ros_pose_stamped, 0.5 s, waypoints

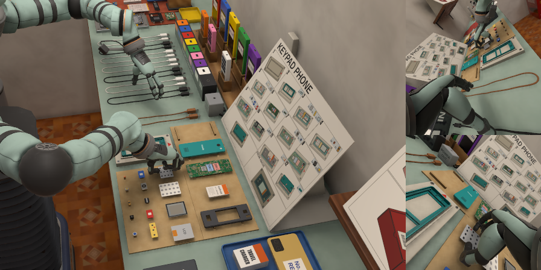R 549 -251 10, 2 2 -100, 100 -4 2, 17, tips 14 18 91, 14 59 92, 5 37 56. L 546 36 72, 0 0 -100, -57 82 0, 81, tips 13 10 103, 18 -89 104, 3 -90 105. Base. Camera 396 -1106 922, 21 71 -67, 97 -25 4
right_pose: {position: {x: 0.5488, y: -0.2513, z: 0.0103}, orientation: {x: 0.722, y: 0.691, z: 0.015, w: 0.002}}
right_gripper: {position: 0.0173}
right_thumb: {thumb_x: 0.0141, thumb_y: 0.0180, thumb_z: 0.0906}
right_index: {index_x: 0.0144, index_y: 0.0592, index_z: 0.0917}
right_middle: {middle_x: 0.0052, middle_y: 0.0366, middle_z: 0.0556}
left_pose: {position: {x: 0.5456, y: 0.0355, z: 0.0720}, orientation: {x: -0.298, y: 0.955, z: 0.000, w: 0.001}}
left_gripper: {position: 0.0806}
left_thumb: {thumb_x: 0.0127, thumb_y: 0.0103, thumb_z: 0.1033}
left_index: {index_x: 0.0178, index_y: -0.0890, index_z: 0.1043}
left_middle: {middle_x: 0.0035, middle_y: -0.0895, middle_z: 0.1052}
base: {forward: 0.0000, left: 0.0000, turn_left: 0.000}

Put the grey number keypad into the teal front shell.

right_pose: {position: {x: 0.5454, y: -0.2467, z: 0.0278}, orientation: {x: 0.722, y: 0.691, z: 0.015, w: 0.001}}
right_gripper: {position: 0.0025}
right_thumb: {thumb_x: 0.0138, thumb_y: 0.0195, thumb_z: 0.0895}
right_index: {index_x: 0.0150, index_y: 0.0552, index_z: 0.0900}
right_middle: {middle_x: 0.0052, middle_y: 0.0365, middle_z: 0.0553}
left_pose: {position: {x: 0.5457, y: 0.0356, z: 0.0720}, orientation: {x: -0.301, y: 0.954, z: -0.001, w: 0.001}}
base: {forward: 0.0000, left: 0.0002, turn_left: 0.000}
